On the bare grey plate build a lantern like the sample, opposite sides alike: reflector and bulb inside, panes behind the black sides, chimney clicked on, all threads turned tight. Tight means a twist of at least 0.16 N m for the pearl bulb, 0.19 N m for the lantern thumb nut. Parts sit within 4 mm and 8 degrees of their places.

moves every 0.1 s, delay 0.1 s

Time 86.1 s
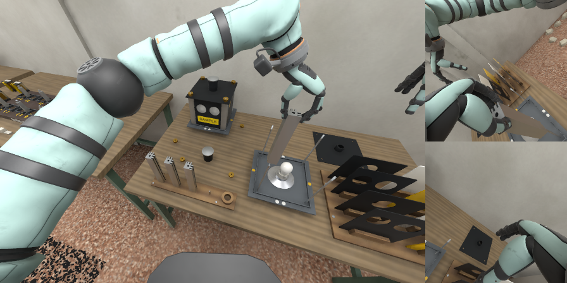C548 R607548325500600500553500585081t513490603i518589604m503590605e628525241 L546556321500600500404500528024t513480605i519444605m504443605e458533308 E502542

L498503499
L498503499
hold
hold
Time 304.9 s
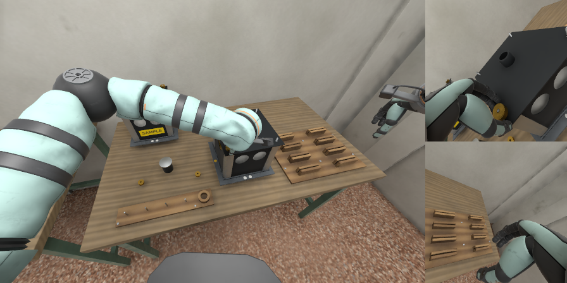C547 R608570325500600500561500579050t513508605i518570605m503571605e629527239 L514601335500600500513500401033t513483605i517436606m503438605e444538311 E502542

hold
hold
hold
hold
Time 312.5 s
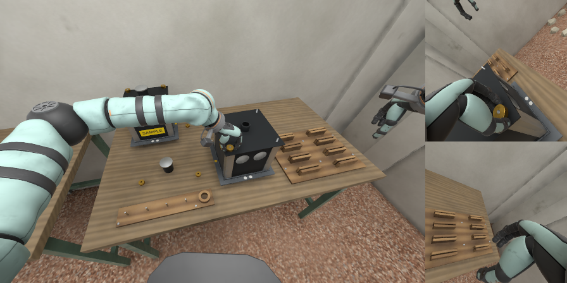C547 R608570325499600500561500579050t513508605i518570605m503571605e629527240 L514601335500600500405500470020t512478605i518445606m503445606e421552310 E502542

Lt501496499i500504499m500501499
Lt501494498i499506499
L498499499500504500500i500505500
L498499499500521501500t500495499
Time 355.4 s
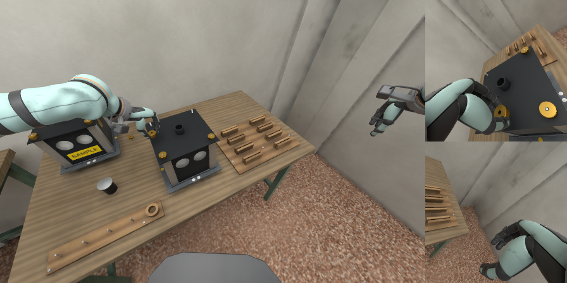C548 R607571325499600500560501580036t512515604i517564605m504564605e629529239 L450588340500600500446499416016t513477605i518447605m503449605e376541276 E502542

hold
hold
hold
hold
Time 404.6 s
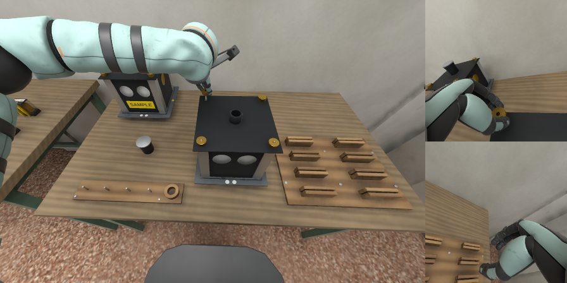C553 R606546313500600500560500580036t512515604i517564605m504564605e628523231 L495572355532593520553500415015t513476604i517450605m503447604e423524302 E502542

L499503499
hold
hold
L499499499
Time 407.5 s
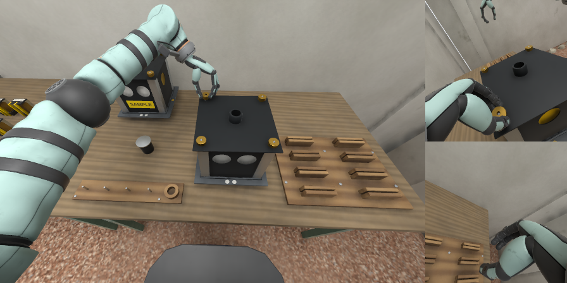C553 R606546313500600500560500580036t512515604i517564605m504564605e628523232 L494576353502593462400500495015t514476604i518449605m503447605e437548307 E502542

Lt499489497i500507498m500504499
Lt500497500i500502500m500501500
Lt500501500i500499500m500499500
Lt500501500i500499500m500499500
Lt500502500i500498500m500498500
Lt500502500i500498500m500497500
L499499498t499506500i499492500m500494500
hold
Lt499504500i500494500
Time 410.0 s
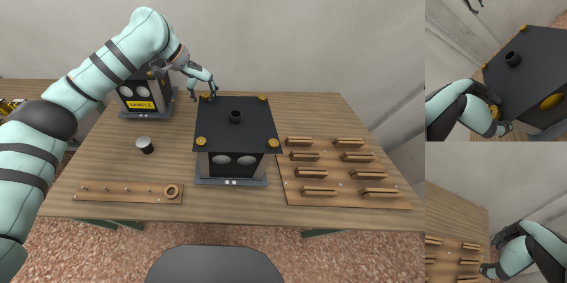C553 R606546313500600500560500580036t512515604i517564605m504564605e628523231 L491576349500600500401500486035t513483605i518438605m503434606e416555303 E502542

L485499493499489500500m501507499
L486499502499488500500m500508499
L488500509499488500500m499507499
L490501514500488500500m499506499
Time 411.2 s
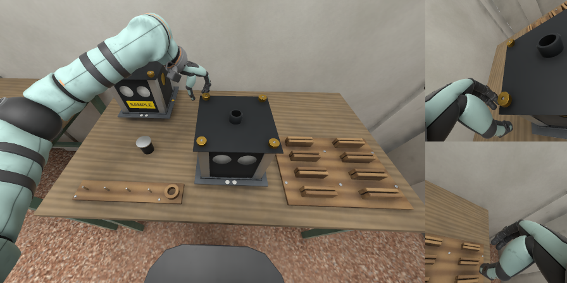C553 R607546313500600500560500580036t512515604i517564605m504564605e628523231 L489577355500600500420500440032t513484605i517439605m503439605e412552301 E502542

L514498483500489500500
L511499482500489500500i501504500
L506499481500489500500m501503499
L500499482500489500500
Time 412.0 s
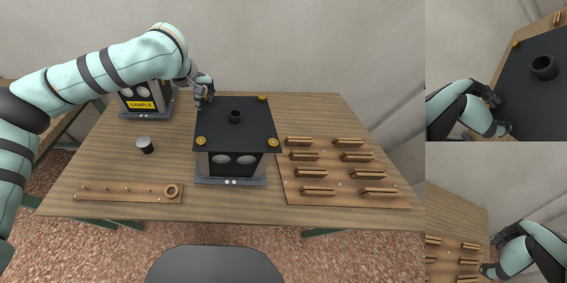C553 R606546313500600500560500580036t512515604i517564605m504564605e628523232 L493576344501600500445500417033t513484605i518438606m505437605e410547301 E502542

L483501508500488500500
L486501510499488500500m499499501
L491501512499488501500i499498500m499498501
L497500513500488501500i499496500m499497501
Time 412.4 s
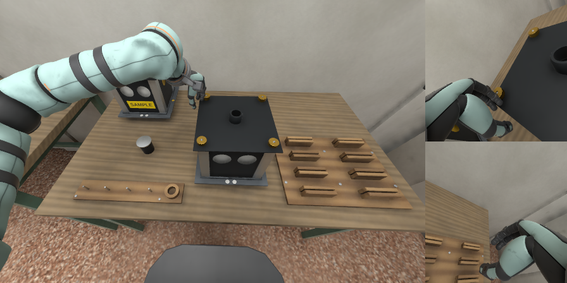C553 R606546313500600500560500580036t512515604i517564605m504564605e629523232 L487576347501600500462500407029t513484605i518442605m504442604e408545300 E502542

L506499511500488500500i499495500m500497501
L513499508500488500500i500494501
L516499503500488501500i500498500
L518498498500488500500m500499500
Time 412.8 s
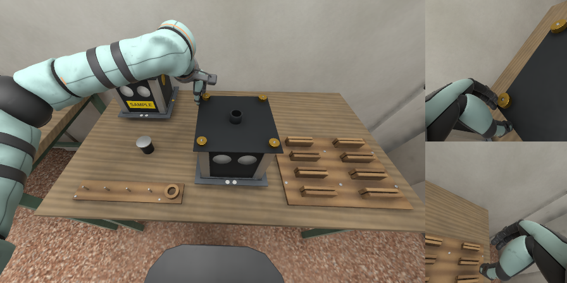C553 R607546313500600500560500580036t512515604i517564605m504564605e629523231 L490577352501600500479500402033t513484605i517437605m503439605e414543302 E502542

L520498495500489500500i501501500
L519498494500489500500
L515499490500489500500i501502500
L510499487500489500500m501505499
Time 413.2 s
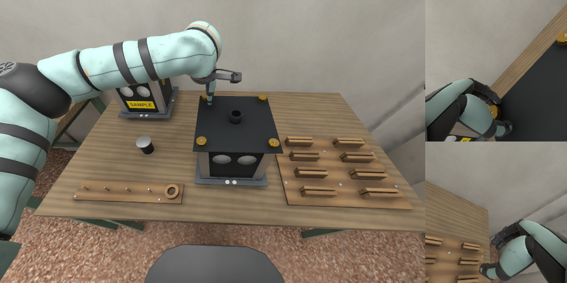C553 R606546313500600500560500580036t512515604i517564605m504564605e628523231 L498577350500600500497500400036t513484605i518437605m503434606e424539305 E502542

L502498485500489500500i500501500
L495498485500488500500m500507499
L488499489500488500500m499508498
L483499494500488500500
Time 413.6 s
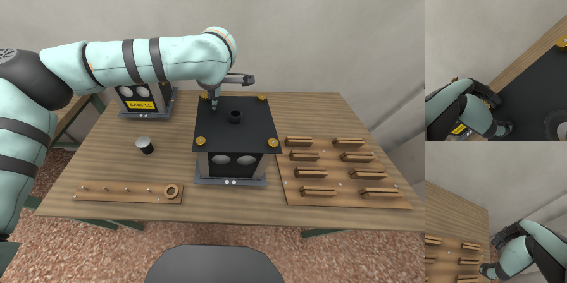C553 R606546313500600500560500580036t512515604i517564605m504564605e628523231 L499577345500600500513500401033t513484605i518438605m505438605e428535305 E502542

L481500497499488500500
L483501500499488500500m499499501
L485501504499488500500m499497501
L489500509499488500500i500495501m500496501
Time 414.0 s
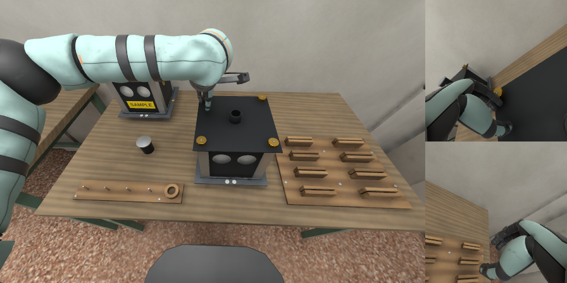C553 R606546313500600500560500580036t512515604i517564605m504564605e628523232 L493577345501600501530500405029t513484605i518443605m503442604e427531305 E502542

L495500513500488501500i500494501
L503499515500488501500i500493501
L510499513500488500500i500494500
L512498510500490500500i501496500
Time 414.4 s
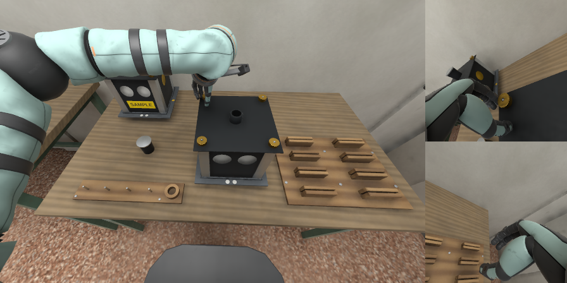C553 R607546313500600500560500580036t512515604i517564605m504564605e629523232 L493577350500600500547500412033t513483605i517437606m503439605e431529305 E502542

L504499508
L495499506i500502500
Li500503500
hold
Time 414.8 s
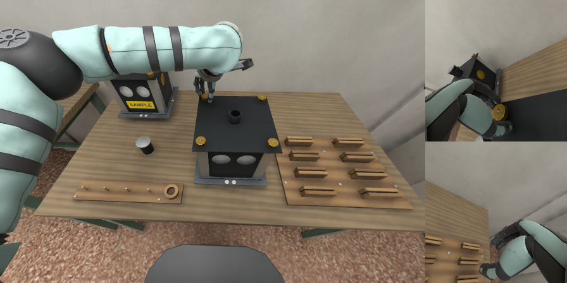C553 R606546313500600500560500580036t512515604i517564605m504564605e628523231 L494577354500600500553500415034t513484605i518436605m503438605e436529305 E502542

hold
hold
hold
Lt500499500i500502500m500501500
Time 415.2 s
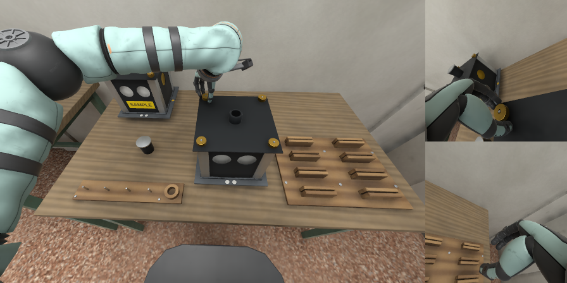C553 R606546313500600500560500580036t512515604i517564605m504564605e628523231 L494577354500600500553500415033t513484605i518438605m503438605e436529305 E502542

Lt500495500i500506500m500505500
hold
Lt500495500i500506500m500505500
Lt500495500i500506500m500505500
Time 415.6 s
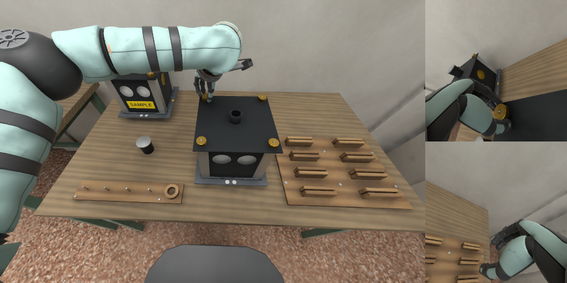C553 R606546313500600500560500580036t512515604i517564605m504564605e628523231 L494577354500600500553500415026t513480605i518443606m503442605e436529305 E502542

Lt500495500i500506500m500505500
Lt500501500i500501500m500505500
Lm500505500
Lt500501499m500505500
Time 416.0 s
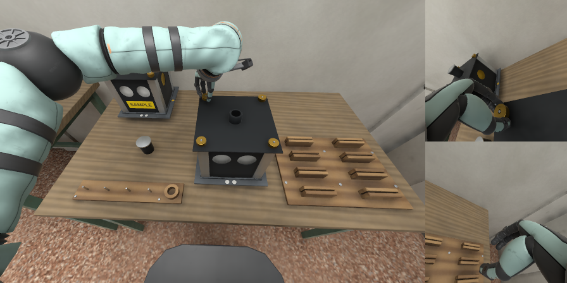C553 R606546313500600500560500580036t512515604i517564605m504564605e628523231 L494577354500600500553500415019t513479605i518445606m503448605e436529305 E502542

Lt500495499i500505499m500500499
Lt500493499i500506499m500500499
hold
hold
Lm500502499
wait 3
L499499499500516500500
L499499499500539499500
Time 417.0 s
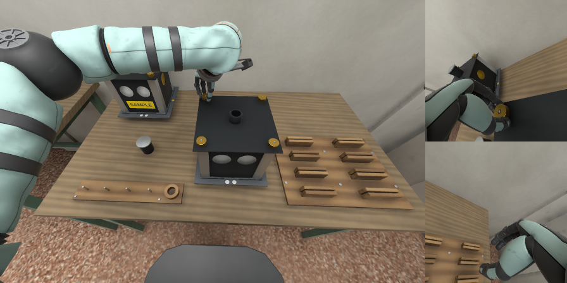C553 R606546313500600500560500580036t512515604i517564605m504564605e628523231 L494577354500600500550500413017t512477605i518446606m503449605e436529305 E502542

L499499499500552499500
L499499499500555500500t501495499i499506498m500501500
L499499498500555500500
L499499498500555499500
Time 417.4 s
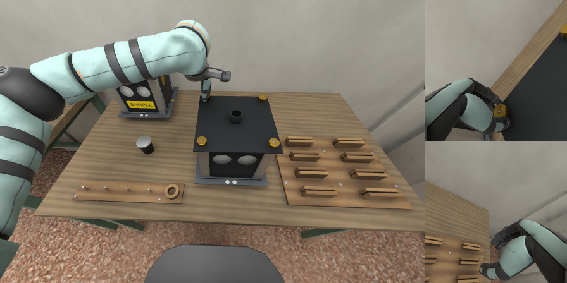C553 R606546313500600500560500580036t512515604i517564605m504564605e629523231 L494577354500600499476499403017t513477605i518446606m503448605e421541304 E502542

L499499499500555499500
L498499499500555499500
L498499499500555499500
L499499499500555500500t500496499
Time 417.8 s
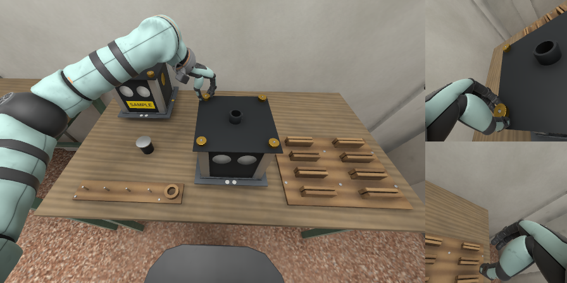C553 R607546313500600500560500580036t512515604i517564605m504564605e628523231 L494577354500600499412499452017t513476605i517445606m503448605e415551303 E502542

L499498498500539499500t500498500i500503500m500501500
L498498498500517499500t500501500i500499500m500499500
Lt500501500
L498498498t500502500i500498500m500498500
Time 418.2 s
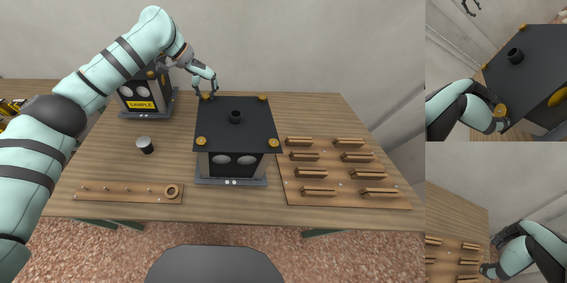C553 R606546313500600500560500580036t512515604i517564605m504564605e628523231 L494577354500600499400500496019t513477605i517444606m503447605e422554305 E502542

Lt500503500i500498500m500498500
L499498499500499500500t500504500i500497500m500496500
L499499499500483500500t500504500i500495499m500492500
L499499499500461501500i500497499
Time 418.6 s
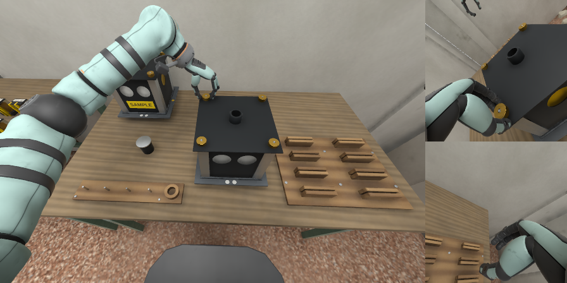C553 R606546313500600500560500580036t512515604i517564605m504564605e628523231 L494577354500600499400500495024t513480605i517441606m503445606e422553305 E502542

L499499498500449500500i500499499m501496500
L499498498501446500500m501500500
L499498498501445500500
L500498499500445499500
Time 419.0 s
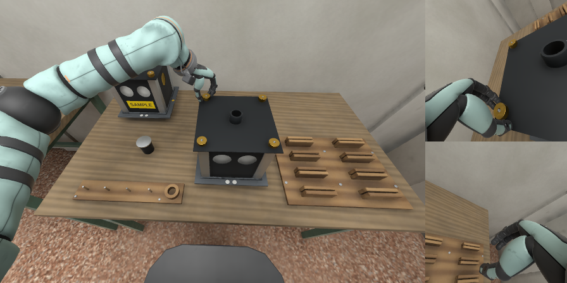C553 R607546313500600500560500580036t512515604i517564605m504564605e629523231 L494577354499600499433499425031t513482605i517439605m504439606e414548303 E502542

L500499499500445499500
L500498499500444500500t500498500i500501500m500502500
L500498499500444500500t500494500i500505500m500505500
L499498499501445500500m500506500
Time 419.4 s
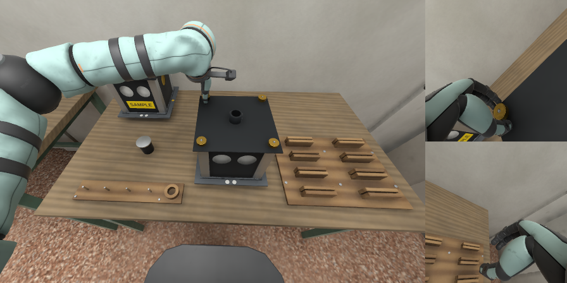C553 R607546313500600500560500580036t512515604i517564605m504564605e628523231 L494578354501600499510499401029t513481605i517439605m504440606e423536304 E502542

L499497499501461501500t500495500i500505500m500506500
L499497499500483501500t500500499i500505500m500505500
Li500505500m500506500
Lt500499500i500501500m500501500
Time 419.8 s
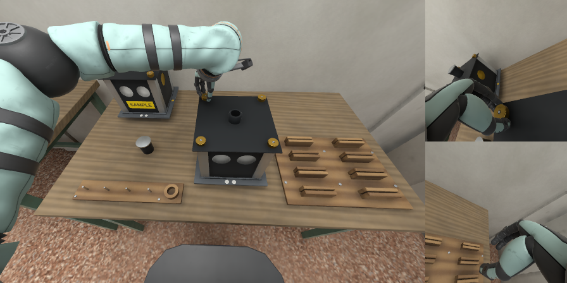C553 R606546313500600500560500580036t512515604i517564605m504564605e628523232 L493577354500600500553500415021t512479605i517445605m504447606e436527305 E502542

Lt501493499i500501499m500501499
L499499498500501500500i500501499
L500499498500517500500t500492498
L499499499500539499500t500493499i500503500
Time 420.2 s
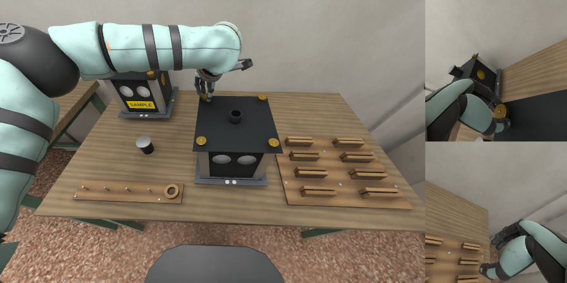C553 R606546313500600500560500580036t512515604i517564605m504564605e628523231 L494577354500600500550500413019t513478605i517445605m504447606e436527305 E502542

L498499499500551499500t500495499m500503499
L498499499500554500500
L499499499500555500500i500504499
L499499499500556499500
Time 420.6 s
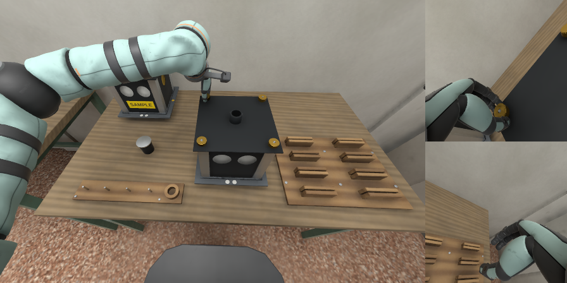C553 R606546313500600500560500580036t512515604i517564605m504564605e629523232 L494577354500600500487500401018t513477604i518445606m504448605e421538304 E502542

L499499499500556499500e488530497
L499499499500555499500
L499499498499555499500
L499499498500555500500t499497500i500504499m500501500
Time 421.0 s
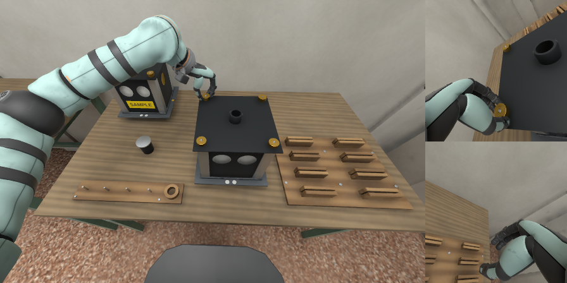C553 R607546313500600500560500580036t512515604i517564605m504564605e628523231 L494577354500600499412499452017t513476604i518444606m504448605e414550303 E502542

L500498498501539499500t500499500i500502500m500501500
L499497498500517499500t500501500i500501500m500501500
Lt500501500i500499500m500499500
Lt500502500i500498500m500498500
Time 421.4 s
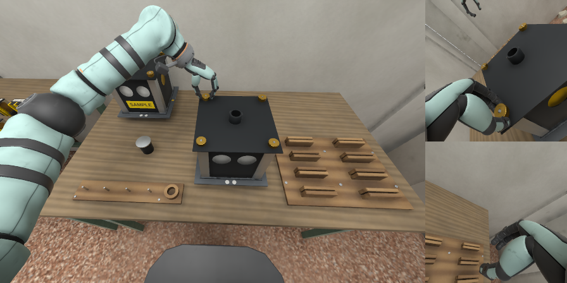C553 R606546313500600500560500580036t512515604i517564605m504564605e628523231 L494577354501600499400501496019t513477604i518444606m503448606e422553305 E502542

Lt500503500i500498500m500497500
L499499498501499501500t500504500i500496500m500496500
L499499499500483501500m500492499
L499499499500461500500i500498499m500494499
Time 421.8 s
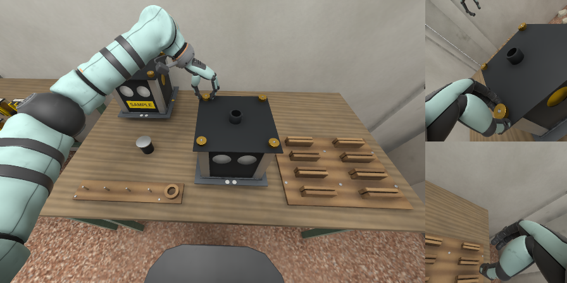C553 R606546313500600500560500580036t512515604i517564605m504564605e628523231 L494577354500600500400500492025t513480605i518441606m503444606e422553305 E502542

L499499498500449500500m500497500
L499499498501445500500t500501500e488484496
L499499498501445499500
L500498499500445499500
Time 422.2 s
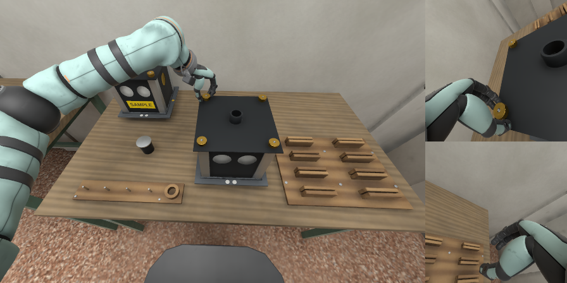C553 R607546313500600500560500580036t512515604i517564605m504564605e629523231 L494578354499600500434499425029t513481604i518440605m503439605e414548303 E502542

L500498500500445499500
L500498500500444500500t500499500m500502500
L500498499500444500500t500495500i500504500m500505500
L499498499500445500500m500505500
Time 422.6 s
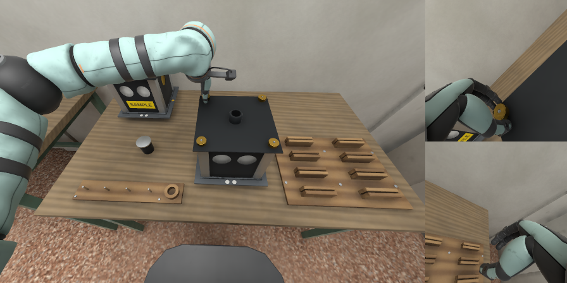C553 R607546313500600500560500580036t512515604i517564605m504564605e628523231 L494578354501600499511499401029t513481604i518440605m503440605e423536304 E502542

L499497499501462501500t500495500i500504500m500505500
L499497498501484501500t501500500i500504500m500505500
L498498498500496500500i500504500m500505500
L498499499t500501500i500504500m500506500
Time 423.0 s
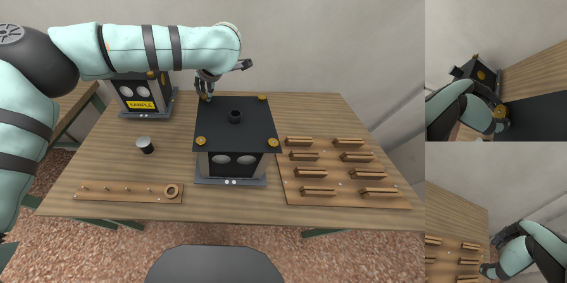C553 R606546313500600500560500580036t512515604i517564605m504564605e628523232 L493577354500600501553501415021t512478605i518444605m503446606e436528305 E502542

Lt500496499i500501500m500501499
L500499498500501500500t500492498i500501499
L500499498499517500500
L499499499499539500500t500493499i500503500m500502500
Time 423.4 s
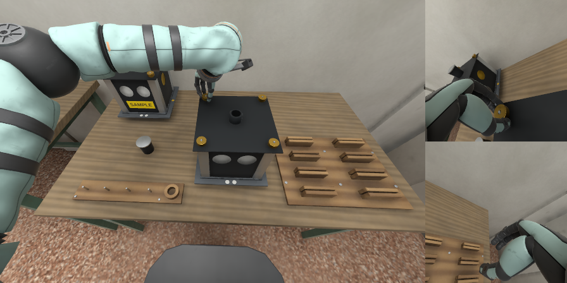C553 R606546313500600500560500580036t512515604i517564605m504564605e628523231 L494577354500600500550500413019t513477604i518445605m503447605e436528305 E502542

L498499499500551499500m500503499
L497499499500554499500t499495499i500503499m500504499
L498499499500555500500
L499499499500556500500
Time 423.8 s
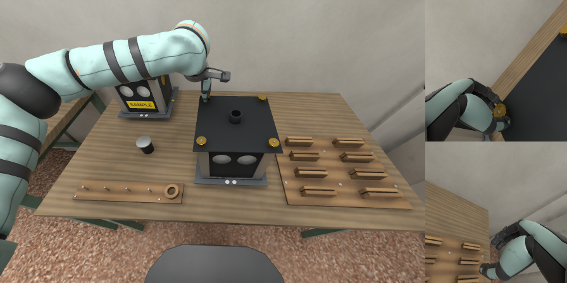C553 R606546313500600500560500580036t512515604i517564605m504564605e628523232 L494578354500600499477499403018t514477604i518445605m503447605e420539304 E502542

L499499499500556499500
L498499499500554499500
L499498499500538498500
L499498499500517498500
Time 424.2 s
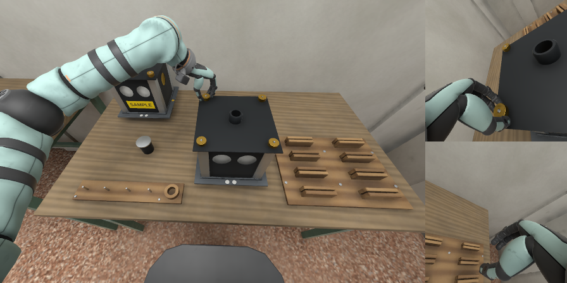C553 R607546313500600500560500580036t512515604i517564605m504564605e628523231 L494577354499600500414499449018t514476604i518444605m503447606e414549303 E502542

Lt498497499m501502499
hold
L499498498500500500500
L499499498500516501500i499504499
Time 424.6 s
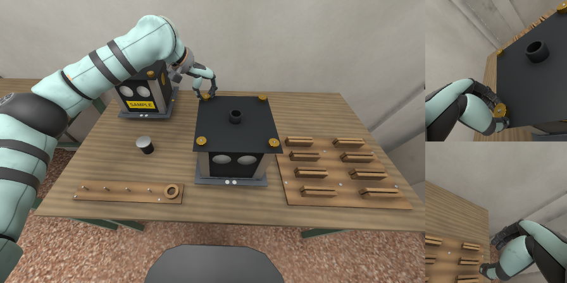C553 R606546313500600500560500580036t512515604i517564605m504564605e628523231 L494577354501600500410500456018t512476604i518444605m503448605e415551303 E502542

L499499499500538501500
L499498499499535500500t500499500i500502500m500501500
L499497498500516499500t500501500i501500500m500499500
Lt500501500i501499500
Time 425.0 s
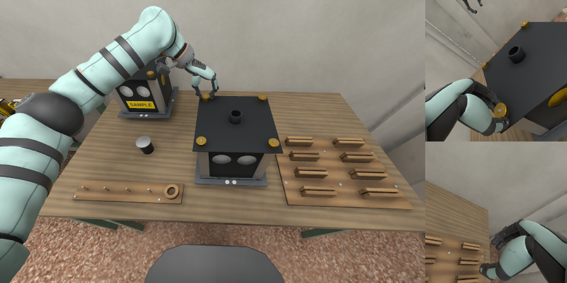C553 R606546313500600500560500580036t512515604i517564605m504564605e628523231 L494578354500600500400500492017t512476604i518444605m504448605e421553305 E502542

L498498498500500500500t500502500i500498500m500498500
Lt500503500i500497500m500497500
L499499498500499500500t500504500i500496500m500496500
L499499499500484500500i500497500m500496500
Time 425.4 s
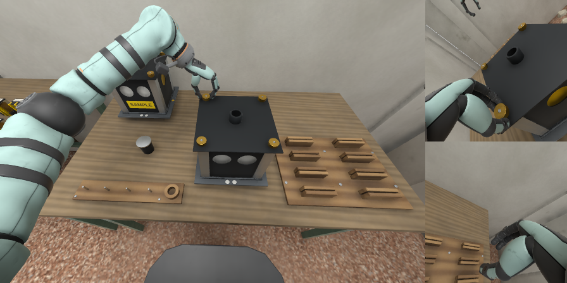C553 R606546313500600500560500580036t512515604i517564605m504564605e628523231 L494577354500600500400500496022t512478604i518442605m503445606e422553305 E502542

L499499499500463500500i500499500m500495500
L499499498500451500500t501501500
L499498498500448500500
L499498498500448499500
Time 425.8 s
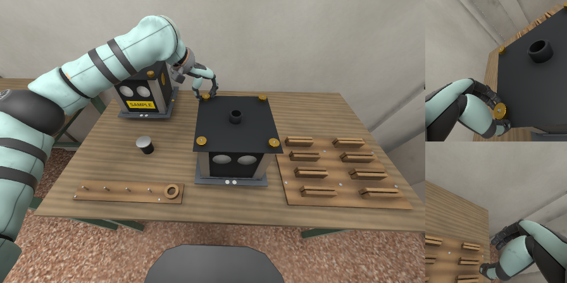C553 R606546313500600500560500580036t512515604i517564605m504564605e629523231 L494578354499600499418499443029t512481604i518440605m503440605e415550303 E502542

L500499499500448499500
L500499500500448500500t500501501
L500498500500448500500t500500501i499501500m500501500
L500498499500447500500t500496500i499505500m500505500
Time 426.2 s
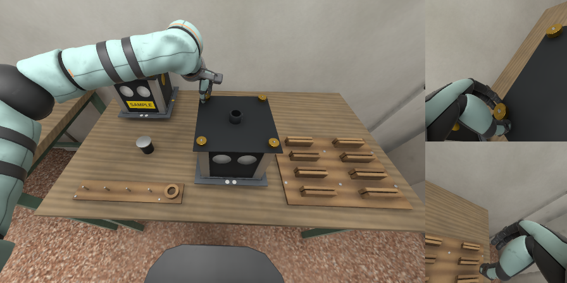C553 R607546313500600500560500580036t512515604i517564605m504564605e628523232 L494578354500600499482499402030t512482604i518440605m504439605e418539303 E502542

L499498498500448500500t500494500
L499498498501463501500t500494500i500505500m500505500
L499498499501484501500t501500500i500505500m500505500
Lt501501500i500503500m500505500
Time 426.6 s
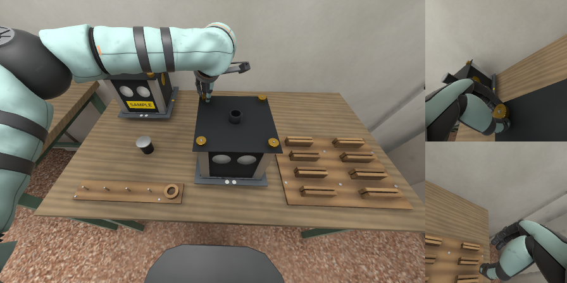C553 R606546313500600500560500580036t512515604i517564605m504564605e628523232 L494578354500600501543501410021t512478605i517444605m504445605e433528305 E502542

L498498499i500499500m500505500
Li500499500m500506500
Lt500496499i500503499m500501499
L500499498499516500500t500493499i500505499
